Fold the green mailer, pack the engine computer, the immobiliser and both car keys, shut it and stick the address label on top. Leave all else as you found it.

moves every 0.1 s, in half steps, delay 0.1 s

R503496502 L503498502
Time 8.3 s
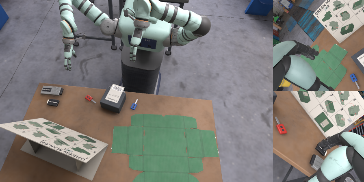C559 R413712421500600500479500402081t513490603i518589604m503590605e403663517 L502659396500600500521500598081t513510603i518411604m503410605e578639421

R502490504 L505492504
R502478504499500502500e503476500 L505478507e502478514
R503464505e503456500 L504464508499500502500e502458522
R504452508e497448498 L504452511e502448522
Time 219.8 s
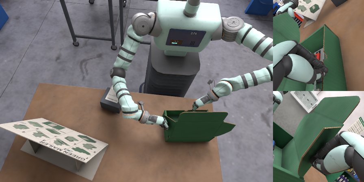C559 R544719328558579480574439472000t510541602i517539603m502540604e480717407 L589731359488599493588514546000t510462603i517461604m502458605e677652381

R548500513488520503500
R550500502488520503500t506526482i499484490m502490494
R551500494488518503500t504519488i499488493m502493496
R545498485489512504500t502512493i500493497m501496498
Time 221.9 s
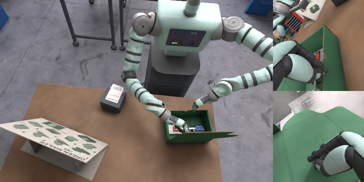C559 R564719319543577454570439463000t512542599i522542606m503538604e496723406 L589731359487599493588515545000t510460603i517461604m502457605e677652381

hold
R494498511501498498500
R484498536501494496500
R467500551505488494500e465512534
R448502546509480492500
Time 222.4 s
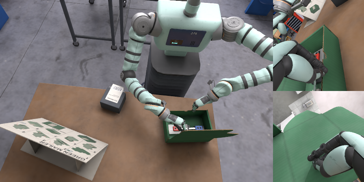C559 R563719323545577455570438464000t512542599i522543606m503538604e493724409 L589731359487599493588515545000t510460602i517461604m502457605e676652381

R437502531513468490500
R431500509517456491500
R438496494516458493500
R465494492509476495500
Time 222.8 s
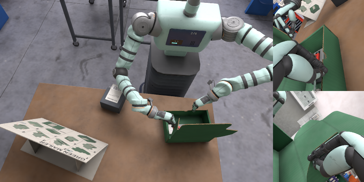C559 R551719330558577474573436475000t512542599i522543606m503538604e481720409 L589731359487599493588515545000t510460602i517461604m502457605e677652381

hold
R499498502
Ri499500500
hold
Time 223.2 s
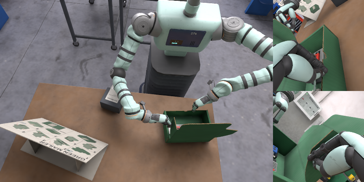C559 R547719330562577483574436480000t512542599i522543606m503538604e479717406 L589731359487599493588515545000t510460602i517461604m502457605e677652381

hold
R498500499i500499500
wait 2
R474490523505492507500 L494492498
R461484548509488515500 L502472494
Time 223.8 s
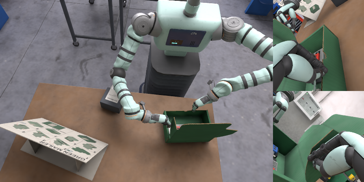C559 R546719330562577483574436480000t512542599i522542606m503538604e479717406 L589731359487599493588515545000t510460602i517461604m502457605e677652381

R511488573512500530500e457484519 L556444488495500509500
R577498595513512544500e478486505 L615430484491500518500m502506497
R618502599512516548500e506482474 L638434475488500524500
R622512587511518547500e537482448 L629448460488500524500
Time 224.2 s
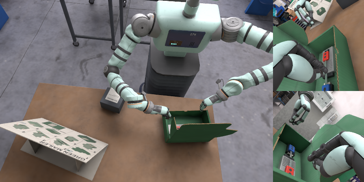C559 R549719344544589490586455475000t512541599i522542606m503538604e471713409 L600722355481598490587521545000t509461603i517461604m502458605e686643392

R584538555510516539500 L610464442490498522500
R540554524509512527500 L590476429490500522500
R511536509504506514500 L571488421494508523500t504495498i500503498m500504498e500522487
R501510506 L559498417500516523500t503501500i501500500m500502499e480536448
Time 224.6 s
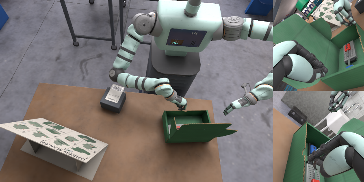C559 R567727357515599494591484462000t512541599i522542606m503538604e479711401 L625713343464591482581541542000t510461603i517461604m504457606e693637405

R499498504 L543510411508526522500i502499501
Ri499500500 L529518406512532520500t502500499m500502499
L497524408510528516500
L443524414
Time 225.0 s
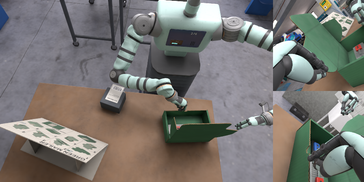C559 R567728357513599494591486461000t512541599i522542606m503538604e479712400 L635715324446584495580553530000t511463603i519459605m503457606e683647388

L426518436500502500500t501499500
R496496505500500500500t495496501 L454506471
hold
hold
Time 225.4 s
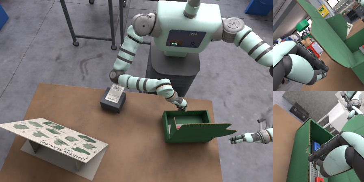C559 R567728357513599494591486461000t512541599i521543606m503538604e479712400 L624719310444583501580554526000t511464603i519459605m503458605e669659376

hold
hold
hold
L496498502
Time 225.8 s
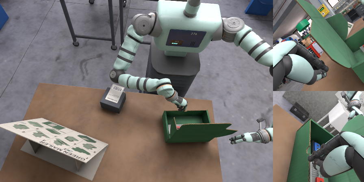C559 R567728357513599494591486461000t512541599i521543606m503538604e479712400 L624719310444583500580554526000t511463603i519459605m503458605e669658376

L495496503
hold
Rt495495501
Ri501500500
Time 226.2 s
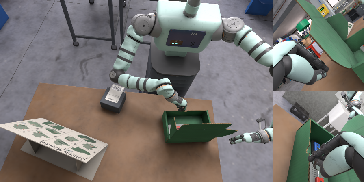C559 R567728357513599494591486461000t512541599i521543606m503538604e479712400 L624719310444583500580554526000t511463603i519459605m503458605e669658376

R499500502 L498498503
R499508502 L488498506
R500518503 L475496508
R500520503 L475496516
